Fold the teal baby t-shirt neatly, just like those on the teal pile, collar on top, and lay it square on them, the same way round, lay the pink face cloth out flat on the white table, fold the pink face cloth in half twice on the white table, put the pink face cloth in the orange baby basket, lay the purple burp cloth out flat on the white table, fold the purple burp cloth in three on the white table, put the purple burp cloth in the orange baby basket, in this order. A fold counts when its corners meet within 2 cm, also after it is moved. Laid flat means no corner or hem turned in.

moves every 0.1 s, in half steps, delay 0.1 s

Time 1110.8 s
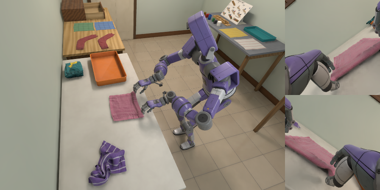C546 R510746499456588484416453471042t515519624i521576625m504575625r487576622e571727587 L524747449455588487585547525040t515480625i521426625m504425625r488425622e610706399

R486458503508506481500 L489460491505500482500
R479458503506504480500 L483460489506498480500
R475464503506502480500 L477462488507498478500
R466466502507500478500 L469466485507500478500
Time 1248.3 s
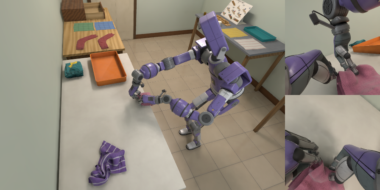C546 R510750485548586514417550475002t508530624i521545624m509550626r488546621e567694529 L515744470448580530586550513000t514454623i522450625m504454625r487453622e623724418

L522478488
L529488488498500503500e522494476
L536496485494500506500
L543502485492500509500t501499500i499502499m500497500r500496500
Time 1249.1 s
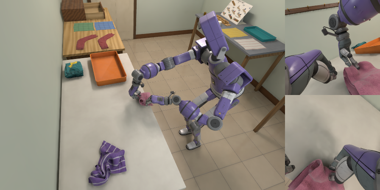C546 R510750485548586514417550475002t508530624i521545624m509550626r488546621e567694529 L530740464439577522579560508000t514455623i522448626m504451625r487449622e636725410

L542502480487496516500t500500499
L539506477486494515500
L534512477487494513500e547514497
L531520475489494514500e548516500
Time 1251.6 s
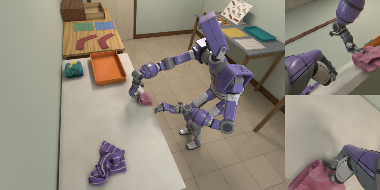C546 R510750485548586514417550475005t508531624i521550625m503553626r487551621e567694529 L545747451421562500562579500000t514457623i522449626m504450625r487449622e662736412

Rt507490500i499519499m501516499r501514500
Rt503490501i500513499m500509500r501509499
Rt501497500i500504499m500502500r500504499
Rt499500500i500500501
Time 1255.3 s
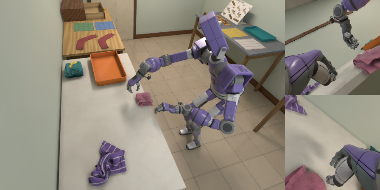C546 R502735491508600504406509468032t515524624i521571626m504570625r487570621e566703553 L545747451421562500562579500000t514457623i522449626m504450625r487449622e662736412

R511494524497494505500
R514496526497492505500
R514496526498492503500
R515496529498492503500
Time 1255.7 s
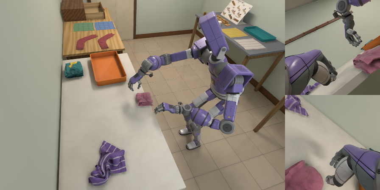C546 R504733496505600502407505463032t515524624i521571626m504570625r487570621e567706561 L545747451421562500562579500000t514457623i522449626m504450625r487449622e662736412

R514496530499492504500
R515496531501490503500
R517498533499490502500
R518498535499490502500
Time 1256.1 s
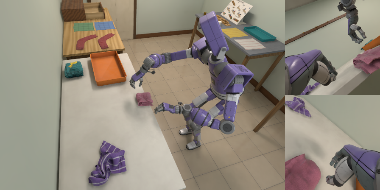C546 R507733502502600502410502457032t515524624i521571626m504570625r487570621e569708569 L545747451421562500562579500000t514457623i522449626m504450625r487449622e662736412

R519498536499490502500
R517498533499490502500
R515500529499490502500
R511500524500492500500
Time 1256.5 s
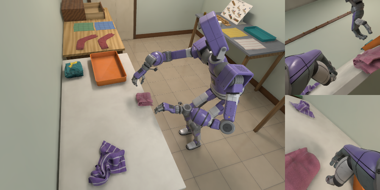C546 R511732509500600501413500451032t515524624i521571626m504570625r487570621e572709578 L545747451421562500562579500000t514457623i522449626m504450625r487449622e662736412

R508500517500494500500
hold
hold
R500500500
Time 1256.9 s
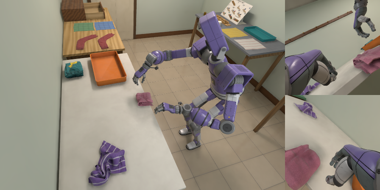C546 R512732512500600501415500448032t515524624i521571626m504570625r487570621e574709582 L545747451421562500562579500000t514457623i522449626m504450625r487449622e662736412

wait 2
Rt500496501i500505501m500496498r500499500
Rt500486502i498516501m500484487r501489495
Rt500475501i496527500m501475469r502472475
Rt500471498i495527497m502478460r502472459
Rt500477497i496519496m501490469r502484455
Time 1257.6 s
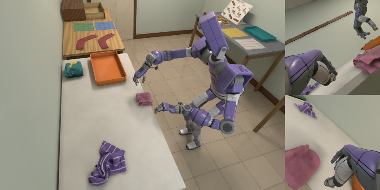C546 R512732512500600501415500448044t515511626i519587628m505553610r488556614e574709582 L545747451421562500562579500000t514457623i522449626m504450625r487449622e662736412

Rm501498481r501496473
Rm500500491r500500486
hold
Rm500500498
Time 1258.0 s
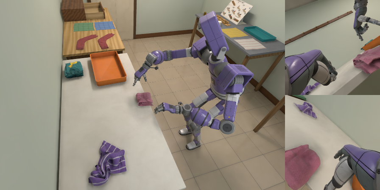C546 R512732512500600501415500448071t515488623i515605624m506543577r490540569e574709582 L545747451421562500562579500000t514457623i522449626m504450625r487449622e662736412

hold
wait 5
Re498492506
Re496484509
Re496476514
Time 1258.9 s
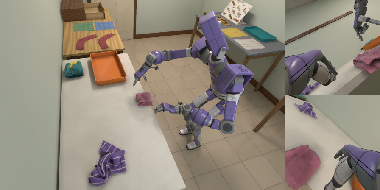C546 R512732512500600501415500448072t515488623i515605624m506543575r490540567e573708583 L545747451421562500562579500000t514457623i522449626m504450625r487449622e662736412

Rt500501500i500496501e495474516
R499502502497502501500t500506502i500488502
R501502503496504502500t500512501i500483501
R500506507495506508500t500515501i500486501 L500500500
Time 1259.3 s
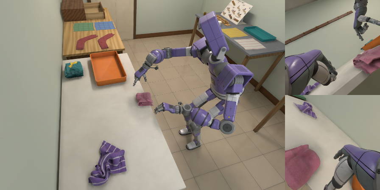C546 R512732512499600500415500448067t515489623i515601625m506543575r490540567e573704585 L545748451421562500562579500000t514457623i522449626m504450625r487449622e662736412

R501508510494506513500t500512500i500488500
R501510513491508513500t500510500i500488500
R501510513490510515500t500512500i500489500
R502512511491512518500t500512500i500488500
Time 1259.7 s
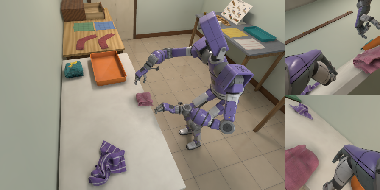C546 R512734514492600496412491452042t515505625i515582626m506543575r490540567e576707589 L545747451421562500562579500000t514457623i522449626m504450625r487449622e662736412

R503514509490510520500t500510500i500493500
R505514510490508520500t500509500i500494500
R505514510491508521500t500509500i500496500
R506512509491508521500t501503499i501492499m500500499r500501499
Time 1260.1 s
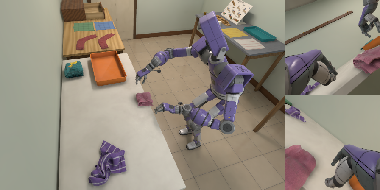C546 R512736516478597490412476460024t515518625i515572626m506543574r490540567e581711595 L545748451421562500562579500000t514457623i522449626m504450625r487449622e662736412

R507514507491506521500i500499500m500501500
R507514507492504519500t500500499i500499500
R508514505491504521500t500510499i500492498m500500499r500500499
R508512505491502521500t499502501i499500500m500499500r500499500
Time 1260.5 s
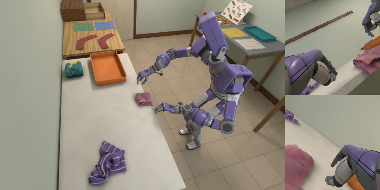C546 R513739517464592485415461466019t515522624i516568625m506544574r490541566e587715599 L545748451421562500562579500000t514457623i522449626m504450625r487449622e662736412

R512514503491500521500t500502500i500498499m500499500
R514514504491500521500t500498501i500505501m500500501r500500501
R517514504492500523500
R521514504492500523500i499503501
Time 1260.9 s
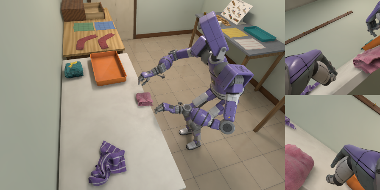C546 R515741518451585480421447469013t515526624i516565625m506543574r490540566e594720601 L545748451421562500562579500000t514457623i522449626m504450625r487449622e662736412

R523514505490500522500
R526514505490502522500
R528516504491502521500
R528516504493500522500
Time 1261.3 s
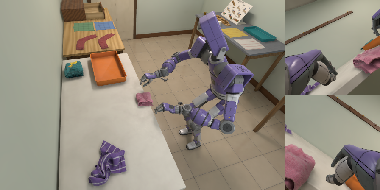C546 R519743519437574475431432474015t515526625i515568626m506543574r490540566e604727603 L545748451421562500562579500000t514457623i522449626m504450625r487449622e662736412

R530516505493500522500
R530516505491500521500
R531518504492500519500
R536522500492498519500e568534480
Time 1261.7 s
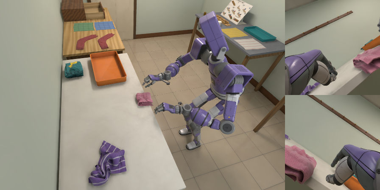C546 R525746519427562471442422478015t515526625i515568626m506543574r490540566e617735601 L545748451421562500562579500000t514457623i522449626m504450625r487449622e662736412

R542524498492498519500e573530476
R545524496492496519500
R546526492494496517500
R544526488495496516500
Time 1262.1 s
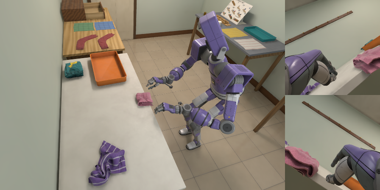C546 R533750519421551466453414482015t515526625i515568626m506543574r490540566e632741596 L545747451421562500562579500000t514457623i522449626m504450625r487449622e662736412

R539522485496496514500
R533518479495496511500
R526516474497498508500
R522514469498500506500
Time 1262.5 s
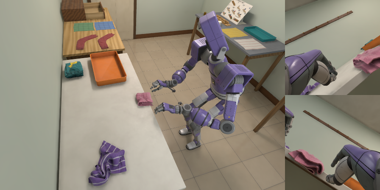C546 R541755516417541462462409484015t515526625i515568626m506543574r490540566e635742596 L545748451421562500562579500000t514457623i522449626m504450625r487449622e662736412

R522512466
R520512465499500502500
R517510466499500502500
R511508472
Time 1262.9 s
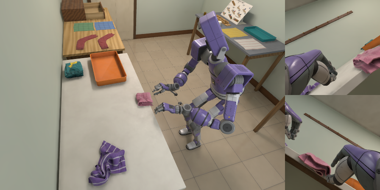C546 R546758509416539462465408484015t515526625i515568626m506543574r490540566e637745591 L545748451421562500562579500000t514457623i522449626m504450625r487449622e662736412

R507506478
R504502486
R502500494
hold
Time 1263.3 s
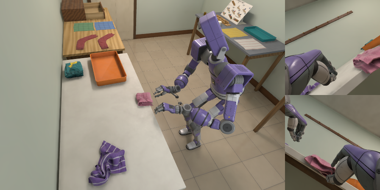C546 R548759504416538462465407485015t515526625i515568626m506543574r490540566e637747587 L545748451421562500562579500000t514457623i522449626m504450625r487449622e662736412

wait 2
R499502497499500502500t500505500i500495500
R500502493498500506500t500506500i500494500
R502504487497500508500t500506500i501494500
R499506483496500509500t500508498i501492498m500500499r500500499
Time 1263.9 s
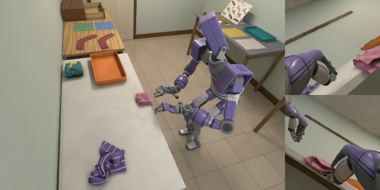C546 R548759503415536462467407485010t515529625i515565626m506543574r490540566e636747587 L545748451421562500562579500000t514457623i522449626m504450625r487449622e662736412

R498508477496500509500t500502500i500498500m500501500r501500500
R499510476495502511500r501500500
R499508476495502511500r500500501
R497508475495500511500r499500500
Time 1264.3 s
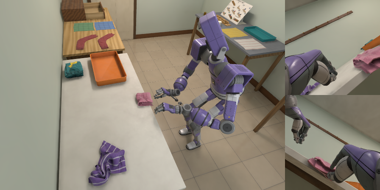C546 R548760499412529461474404488003t515533624i516560626m506544574r491540566e633749582 L545748451421562499562579500000t514457623i522449626m504450625r487449622e662736412

R496508476496500509500m500499500
R496508473496500509500
R496508476496500509500
R495506475496502509500
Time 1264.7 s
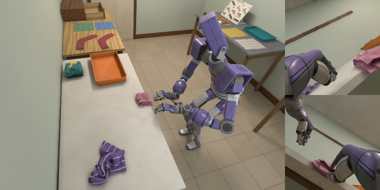C546 R547762494410521461481402492004t515533625i515561626m506544574r490540566e629750576 L545748451421562499562579500000t514457623i522449626m504450625r487449622e662736412

R495506478497502505500
R495506478497502505500
R496506483
R498502489
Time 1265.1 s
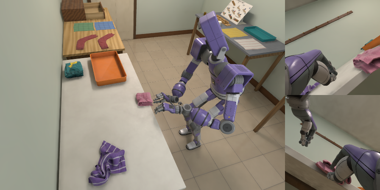C546 R546763489409515462486401494004t515533625i515561626m506543574r490540566e627752569 L545748451421562499562579500000t514457623i522449626m504450625r487449622e662736412

R499500494499500502500
hold
hold
hold
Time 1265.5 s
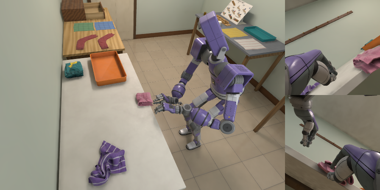C546 R546763487409513462488401495004t515533625i515561626m506543574r490540566e626752567 L545748451421562500562579500000t514457623i522449626m504450625r487449622e662736412

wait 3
R497500501
R496500499
R494500498
R491500496501502498500
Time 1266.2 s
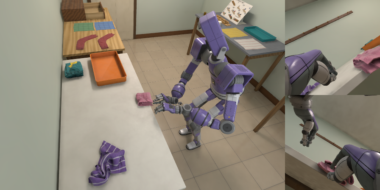C546 R545763487409513462488401495004t515533625i515561626m506543574r490540566e625752567 L545748451421562500562579500000t514457623i522449626m504450625r487449622e662736412

R488500497
R486500496
R486502496
R486502496
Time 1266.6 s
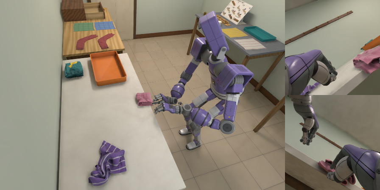C546 R543763487408514462487401495004t515533625i515561626m506543574r490540566e624752566 L545748451421562500562579500000t514457623i522449626m504450625r487449622e662736412

R488500497
R488500497
R492500497
R494500498
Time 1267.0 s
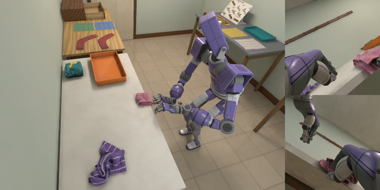C546 R540763486408514462487401495004t515533625i515561626m506543574r490540566e622752564 L545748451421562500562579500000t514457623i522449626m504450625r487449622e662736412

hold
hold
hold
R503498499e510504499
R506498502
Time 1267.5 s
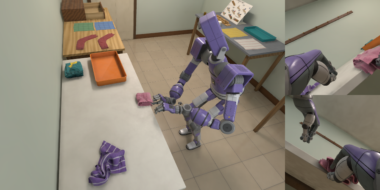C546 R539763486408514462487401495004t515533625i515560626m506543574r490540566e622751564 L545748451421562500562579500000t514457623i522449626m504450625r487449622e662736412

R509498501
R508498503502500501500
R508498503
R508498503
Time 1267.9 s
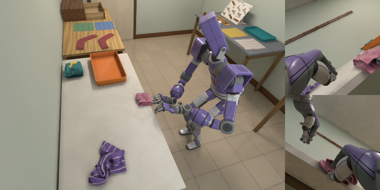C546 R541763486408514462487401494004t515533625i515560626m506543574r490540566e624752564 L545748451421562500562579500000t514457623i522449626m504450625r487449622e662736412

hold
R502500501
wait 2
Rt500496500i500505500
R499498502
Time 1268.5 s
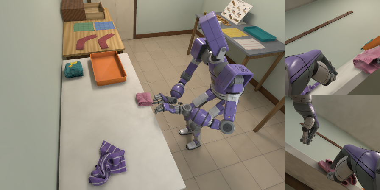C546 R542762487408514462487401494004t515533625i515560626m506543574r490540566e624752565 L545748451421562500562579500000t514457623i522449626m504450625r487449622e662736412

hold
R499496502
R499496502499500502500
hold
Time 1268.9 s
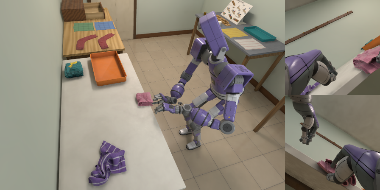C546 R542762487408514462487401494010t515529625i516565626m506543574r490540566e624752566 L545748451421562500562579500000t514457623i522449626m504450625r487449622e662736412

R497498501498500503500
R496498499497500505500
R492498497497500505500
R492496497498500503500
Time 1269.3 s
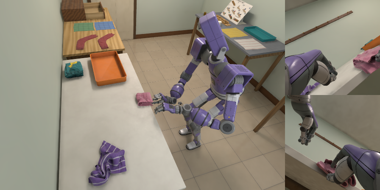C546 R541761487408511462490401496010t515529625i516565626m506543574r490540566e623752565 L545748451421562500562579500000t514457623i522449626m504450625r487449622e662736412

R494494498
R497492498499500502500
R498490499
R500492500
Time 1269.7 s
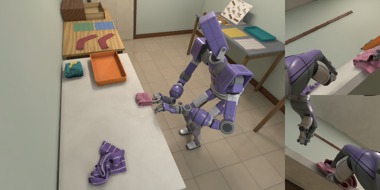C546 R540760487408509462492400497010t515529625i516565626m506543574r490540566e622752564 L545748451421562500562579500000t514457623i522449626m504450625r487449622e662736412

hold
hold
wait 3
R500498500t500503500i500496500
Rt501513497i501488497m500500499r500500499
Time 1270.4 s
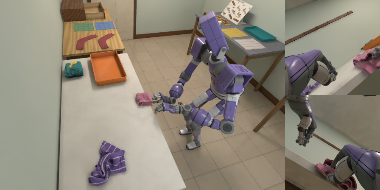C546 R540759487408509462492400497010t515529625i516565626m506543574r490540566e622752565 L545748451421562500562579500000t514457623i522449626m504450625r487449622e662736412

R498496499502500501500t502524492i503478492m500500497r500500497
R498494499t503527489i505475489
R497492501t502518493i503484493m500500497r500500497
R497492501t501515494i502486494m500500497r500500497
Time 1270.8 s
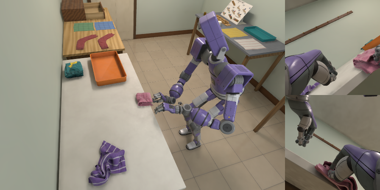C546 R540758486408508462492400496000t516539622i516555623m506543572r490540563e622752565 L545748451421562500562579500000t514457623i522449626m504450625r487449622e662736412

R492494497t501514495i502487495m500500497
R488494497t501512496i502489496m500500497r500500497
R486494496t500509497i501491497m500500497r500501497
R489496498t500507498i501493498m500500497
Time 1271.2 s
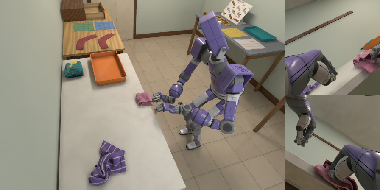C546 R538757486408509462492400496000t516539623i516555624m506544568r490540560e621752565 L545748451421562500562579500000t514457623i522449626m504450625r487449622e662736412

R494498498t500504499i501496499m500500497r500501497
Rt499502500i500498500m500500497r500501498
Rt499501500i500499500m500501499r500501500
Ri499500500m500500501r500500502
Rt499500500m500500503r500499503
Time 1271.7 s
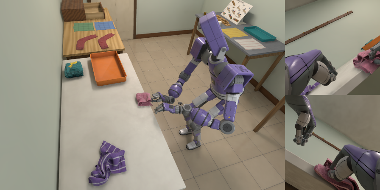C546 R537756486408509462492400496000t516538624i516556625m507544564r490542557e620751564 L545748451421562500562579500000t514457623i522449626m504450625r487449622e662736412

Rt500503499i501498499m500499504r500499504
Rt501512496i502488496
Rt502523490i504478490m499500500r501500500
Rt503529485i505472485m500501498r500501497
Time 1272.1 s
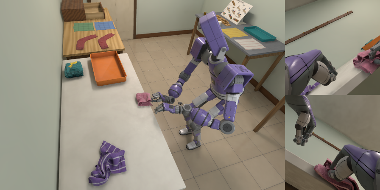C546 R537756486408509462492400496000t516539623i516555624m507543569r490541561e620751564 L545748451421562500562579500000t514457623i522449626m504450625r487449622e662736412

Rt503529485i505472485m500500497
Rt503529485m500500497r500501497
Rm500500497r500501498
Rt503529485r500501498
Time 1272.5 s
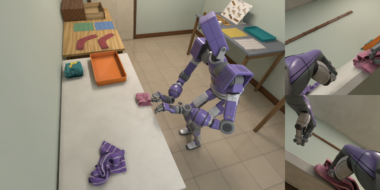C546 R537756486408509462492400496000t516540623i517555624m506544565r490542558e620751564 L545748451421562500562579500000t514457623i522449626m504450625r487449622e662736412

Ri505472484m500501498
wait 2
R503500499
R506500499
R509500497
